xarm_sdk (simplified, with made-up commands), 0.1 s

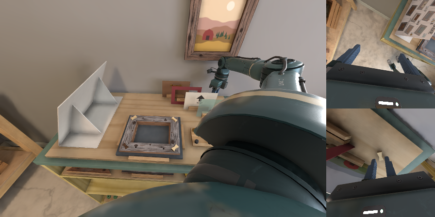R 302 -713 66, 0 7 -100, -6 -100 -7, 24. L 596 253 416, 29 -19 -94, -56 -83 -1, 110. Base. Head -45 42. Camera 88 -59 522, 52 -53 -67, -71 -71 0
right.set_servo_cartesian([302.1, -712.7, 66.5, -176.0, 0.2, -3.2])
right.set_gripper_position(185)
left.set_servo_cartesian([596.3, 253.3, 415.5, -179.6, -20.0, -33.9])
left.set_gripper_position(850)
base.move(0.0, 0.0, 0.0)
head.move(-45.1, 42.1)

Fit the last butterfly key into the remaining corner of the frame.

right.set_servo_cartesian([302.8, -712.0, 62.5, -176.0, 0.2, -3.2])
base.move(0.1, 0.2, 0.0)
head.move(-44.9, 42.1)
